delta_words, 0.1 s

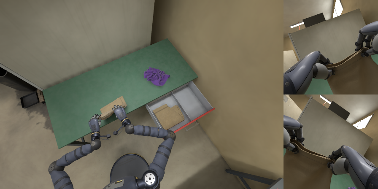R -206 1024 286, -45 73 51, -34 -67 66, 0, tips 16 45 122, 23 59 126, 5 57 126, -13 49 122, -28 52 109. L -325 1033 234, 3 70 72, 35 67 -66, 0, tips 15 -37 126, 21 -52 126, 3 -51 127, -13 -47 121, -28 -49 109. Base. Camera 2183, 1 92 38, 100 -1 0

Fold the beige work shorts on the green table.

R up 20t505533479i496473487m500487494r500500500l500500500 L right 1 up 20 near 1 tipaway 0t507452471i497526487m502515491r500499500l500499500
